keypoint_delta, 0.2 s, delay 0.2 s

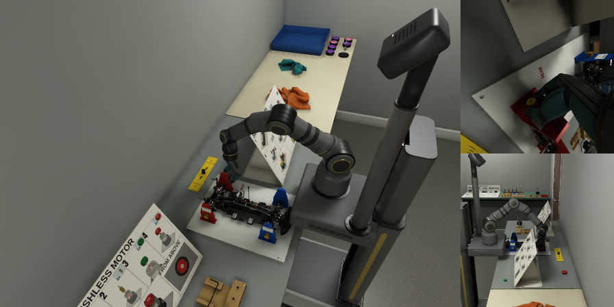R -78 1018 911, -58 78 -23, 80 50 -34, 9, tips 12 24 104, 13 55 106, 5 36 58. Base. Camera 1066, -4 68 73, 100 6 0

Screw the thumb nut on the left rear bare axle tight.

R482491509545527481533510486t503523492i504477491m500500499
